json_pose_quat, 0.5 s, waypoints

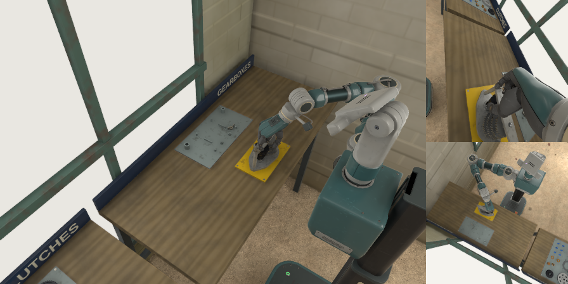R 376 -185 144, 1 1 -100, 65 76 1, 25, tips 15 17 124, 16 71 125, 7 43 74, -10 41 66, -21 39 60. Base. Camera 63 644 1091, 39 -56 -73, -82 -57 0
{"arm": {"position": [0.376, -0.185, 0.144], "rotation": [0.002, 0.345, 0.938, 0.005], "gripper": 0.025, "thumb": [0.015, 0.017, 0.124], "index": [0.016, 0.071, 0.125], "middle": [0.007, 0.043, 0.074], "ring": [-0.010, 0.041, 0.066], "little": [-0.021, 0.039, 0.060]}, "base": [0.000, 0.000, 0.000]}

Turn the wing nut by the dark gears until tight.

{"arm": {"position": [0.392, -0.169, 0.143], "rotation": [0.002, 0.344, 0.939, 0.004], "gripper": 0.028, "thumb": [0.016, 0.018, 0.124], "index": [0.015, 0.079, 0.125], "middle": [0.007, 0.044, 0.073]}}
